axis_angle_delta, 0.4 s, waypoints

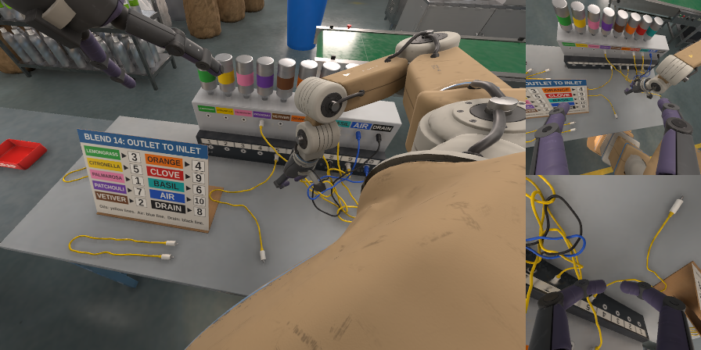R 275 -381 180, 22 -7 -97, 29 96 -1, 18, tips 0 -18 130, 0 17 131. L 366 -165 555, 10 -57 -82, -83 -51 25, 126, tips 0 75 146, 0 -74 147. Base. Head -45 52. Camera 69 -55 702, 43 -43 -79, -71 -71 0

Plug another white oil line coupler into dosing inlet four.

right position: -13.8 -4.4 -2.8; rotation: 0.02 0.03 1.00 26.5; gripper: 1.8; thumb: 0.0 0.0 0.0; index: 0.0 0.0 0.0
left position: -0.1 -0.1 0.0; rotation: -0.02 -0.92 0.38 0.1
base: 0.0 0.0 0.0
